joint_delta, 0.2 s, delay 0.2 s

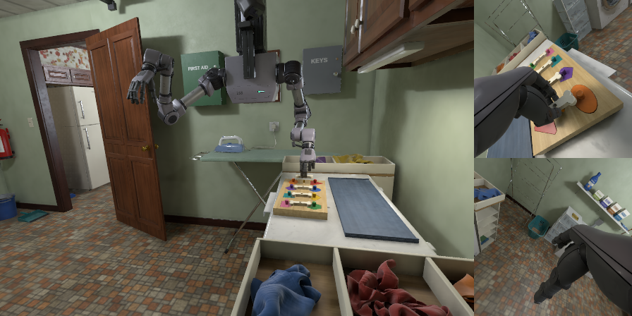R joints 36 42 127 48 -115 26, 486 -386 488, 0 0 -100, 100 0 0, 96, tips 15 -12 123, 26 105 124, 5 106 125, -16 106 122, -40 102 103. L joints -53 9 128 5 -37 1, 193 289 76, 3 0 -100, -100 9 -3, 11, tips 15 -32 123, 22 -59 125, 5 -58 125, -12 -42 56, -28 -40 51. Torso joints 792. Base. Camera 1447 275 460, -94 -26 -22, -25 97 -5

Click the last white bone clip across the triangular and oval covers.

Rt500500500 L502505495507505502489t505463481i498521491m500520489r500500500l500500501 B500500500
